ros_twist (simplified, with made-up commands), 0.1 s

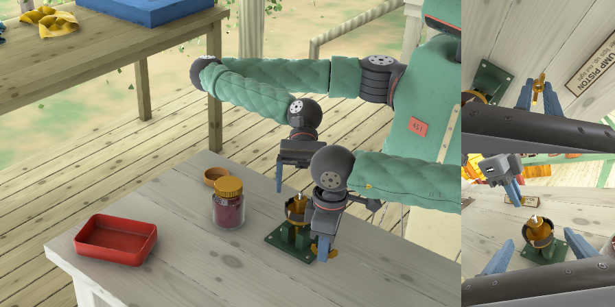R 691 -42 128, 69 56 -46, 63 -77 0, 91. L 801 118 104, -1 0 -100, 89 45 -1, 20. Camera 1557 632 902, -58 -61 -53, -72 69 0

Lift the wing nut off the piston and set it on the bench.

right_twist: {linear: {x: 0.059, y: 0.060, z: -0.036}, angular: {x: 0.00, y: 0.00, z: 0.00}}
right_gripper: {position: 0.091}
left_twist: {linear: {x: 0.001, y: 0.009, z: -0.200}, angular: {x: 0.00, y: 0.00, z: 0.00}}
left_gripper: {position: 0.000}
